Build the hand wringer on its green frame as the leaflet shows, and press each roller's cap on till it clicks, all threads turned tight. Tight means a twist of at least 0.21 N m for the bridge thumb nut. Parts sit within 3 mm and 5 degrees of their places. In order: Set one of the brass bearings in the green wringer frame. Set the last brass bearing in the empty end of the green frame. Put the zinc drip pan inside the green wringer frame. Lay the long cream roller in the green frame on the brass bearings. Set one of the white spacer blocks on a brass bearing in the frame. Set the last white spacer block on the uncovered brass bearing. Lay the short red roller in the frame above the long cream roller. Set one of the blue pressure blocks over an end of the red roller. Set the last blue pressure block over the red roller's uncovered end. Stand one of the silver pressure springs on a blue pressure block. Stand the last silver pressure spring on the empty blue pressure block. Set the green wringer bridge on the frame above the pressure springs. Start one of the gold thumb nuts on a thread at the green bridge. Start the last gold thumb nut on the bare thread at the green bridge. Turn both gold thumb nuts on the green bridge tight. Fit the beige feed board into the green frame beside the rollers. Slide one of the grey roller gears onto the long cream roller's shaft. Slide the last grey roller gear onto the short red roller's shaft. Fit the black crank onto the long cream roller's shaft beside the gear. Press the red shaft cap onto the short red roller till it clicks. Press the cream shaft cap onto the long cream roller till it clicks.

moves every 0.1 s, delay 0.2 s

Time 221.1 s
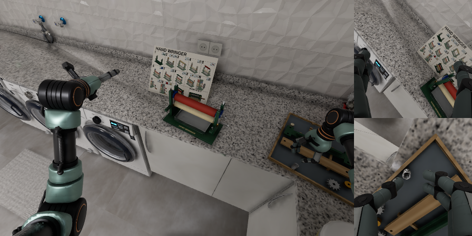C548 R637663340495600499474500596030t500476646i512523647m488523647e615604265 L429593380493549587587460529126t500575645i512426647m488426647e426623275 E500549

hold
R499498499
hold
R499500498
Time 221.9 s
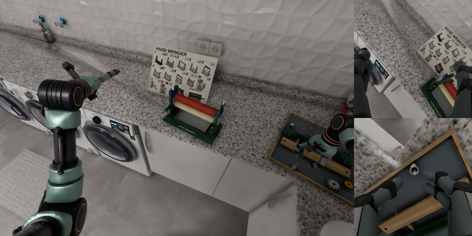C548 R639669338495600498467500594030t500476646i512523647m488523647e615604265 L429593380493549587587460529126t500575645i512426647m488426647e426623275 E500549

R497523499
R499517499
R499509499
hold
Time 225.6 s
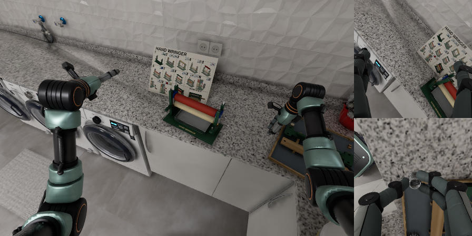C548 R603647375493599509574499567010t500487645i512513646m488515647e591604292 L429593380493549587587460529126t500575645i512426647m488426647e426623275 E500549

R455466528500534503500t500508497
R454465524500534503500t500507498i500495499m500493498
R455466520500533502500t500508497i500494498m500492497
R454467517499534502500t500507497i500495498
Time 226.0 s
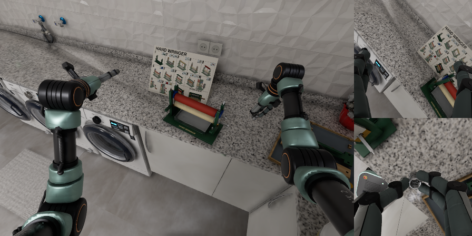C548 R587636385494599511595503531010t500487645i512513646m488515647e578597303 L429593380493549587587460529126t500575645i512426647m488426647e426623275 E500549

R455469514499533501500t500508497
R453471510498534501500t500507497
R452477505497534500500t500508497i500495498
R457490500495530499500t500509496i500494498m500491497
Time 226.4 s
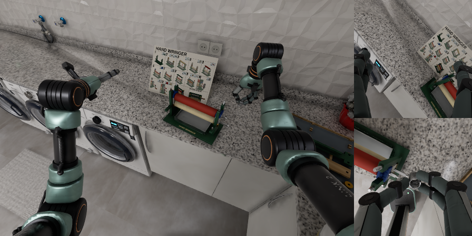C548 R566622393498599512597504477010t500487645i512513646m488515646e564589310 L429593380493549587587460529126t500575645i512426647m488426647e426623275 E500549

R469509495495522499500
R483522493496513499500t500508497i500495498m500493497
R495525495498506500500t500506498i500496499m500494498
R500517497
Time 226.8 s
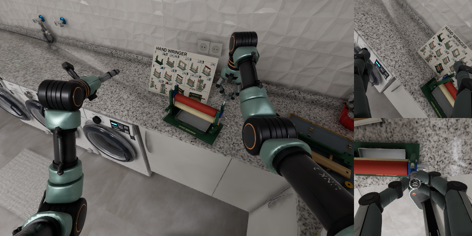C548 R553622393502600505585501448010t500487645i512513646m488515646e555585312 L429593380493549587587460529126t500575645i512426647m488426647e427623275 E500549

R501507498
hold
R500499498
hold
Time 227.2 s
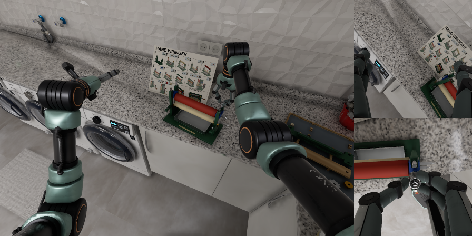C548 R552628392502600504584500445011t500486645i512513646m488515646e554586311 L429593380493549587587460529126t500575645i512426647m488426647e426623275 E500549

hold
hold
R502499498
hold
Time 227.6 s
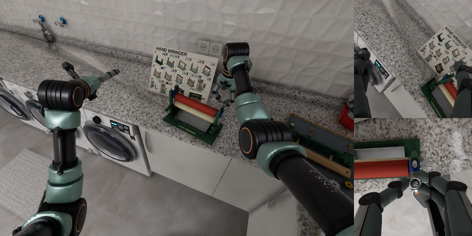C548 R552628392502600504584500445011t500486645i512513646m488515646e555586311 L429593380493549587587460529126t500575645i512426647m488426647e426623275 E500549

hold
hold
R500500498501500499500
R500502497502500499500
R500504496503500498500
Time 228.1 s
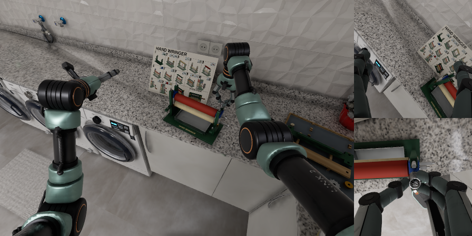C548 R553628392502600504584500445011t500486645i512513646m488515646e555587311 L429593380493549587587460529126t500575645i512426647m488426647e426623275 E500549

R500505497
R500505498
R500505499
R501505498
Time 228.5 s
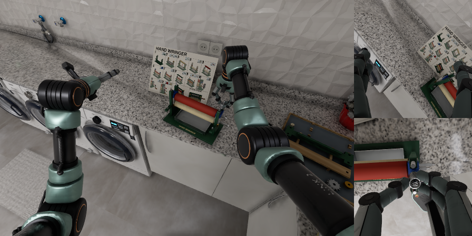C548 R552631392505600507584500445011t500486645i512513646m488515646e554590309 L429593380493549587587460529126t500575645i512426647m488426647e426623275 E500549

R501505498
R501505498
R500505498
R500505498
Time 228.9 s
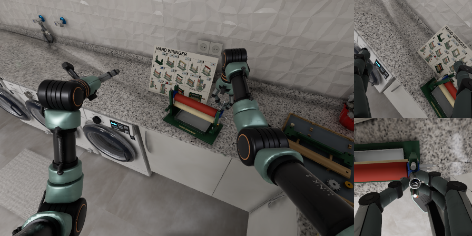C548 R552633392505600507584500445011t500486645i512513646m488515646e554591309 L429593380493549587587460529126t500575645i512426647m488426647e426623275 E500549

R500504498
R500502498
hold
R501499499
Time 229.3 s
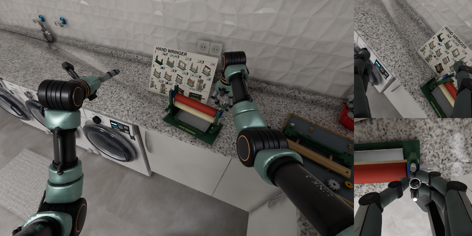C548 R552636391505600507584500445011t500486645i512513646m488515646e554592309 L429593380493549587587460529126t500575645i512426647m488426647e426623275 E500549

hold
hold
Rt500505499i500497499m500495499
Rt500502500i500499500m500498500
Rt500499500i500501500m500501500
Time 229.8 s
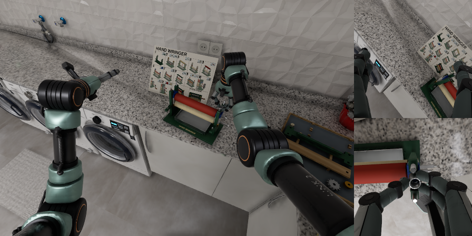C548 R553636392505600507584500445011t500486646i512513646m488515647e554591309 L429593380493549587587460529126t500575645i512426647m488426647e426623275 E500549

Rt500498500i500502500m500502500
Rt500497499i500504499m500503499
Rt500496500i500505500m500504500
Rt500495500i500505500m500504500
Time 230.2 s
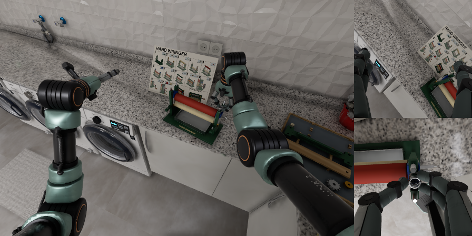C548 R553636392505600507584500445015t500484646i512515646m488517647e554591309 L429593380493549587587460529126t500575645i512426647m488426647e426623275 E500549

Rt500496500m500502500
R500499498
hold
hold
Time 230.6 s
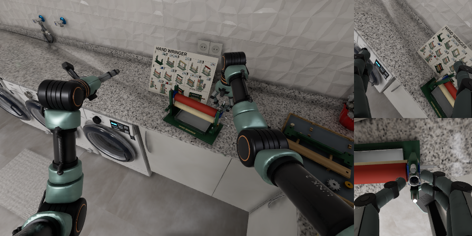C548 R553636392505600507584500445024t500479646i512520647m488520647e554591309 L429593380493549587587460529126t500575645i512426647m488426647e426623275 E500549

hold
R500488498t500497500i500503500m500502500
R502477499501500500500
R513465505504501500500m500502500
R528463509507504500500
R546474509508506500500
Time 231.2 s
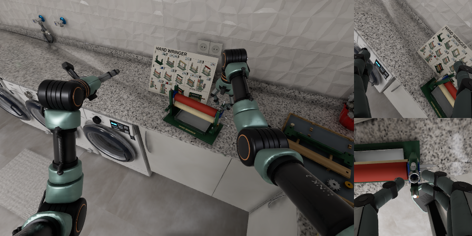C548 R553630392505600508584501445028t500477646i512522647m488522647e555590310 L429593380493549587587460529126t500575645i512426647m488426647e426623275 E500549

R559491506507508500500
R566504501505509500500
R567510496504509499500
R564514491502508499500
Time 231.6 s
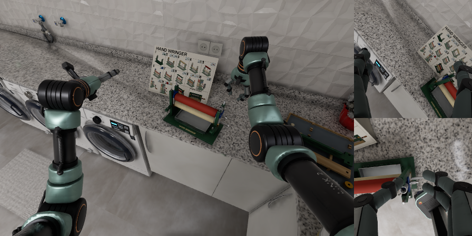C548 R573621396506598518578507438029t500476646i512523647m488522647e568590309 L429593380493549587587460529126t500575645i512426647m488426647e426623275 E500549

R563516487501508498500
R562516483501508498500
R561517479501508498500
R561516477500508498500
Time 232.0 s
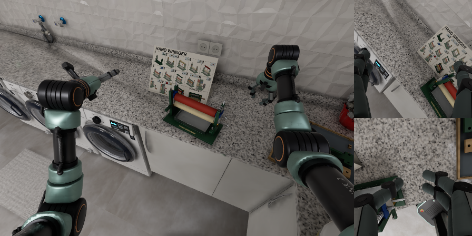C548 R600628393510598519570507429030t500476646i512523647m488522647e583593304 L429593380493549587587460529126t500575645i512426647m488426647e426623275 E500549

R561515475500508498500
R558513473500508497500
R558511471500508497500
R558509468499508497500
